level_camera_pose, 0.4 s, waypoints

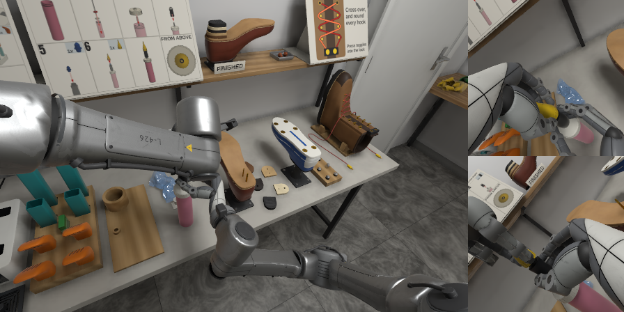R -101 494 451, -92 3 39, 39 0 92, 20, tips 15 30 134, 24 67 135, 6 67 136, -12 67 131. L -105 452 452, 0 100 0, 66 0 -75, 19, tips 16 -32 134, 26 -67 135, 6 -68 135, -11 -45 63. Base. Camera 713, 5 67 74, 100 -7 0
R475624363408503539539500592020t500500500i500500500m500500500r500500500 L474613363500600500566500425019t500500500i500500500m500500500r500500500 B500500500

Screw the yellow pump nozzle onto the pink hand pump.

R475624363408504539539501592006t502529489i498486494m500490496r500495498 L473613363500600500500500400005t502474491i497513496m500513495r500498497
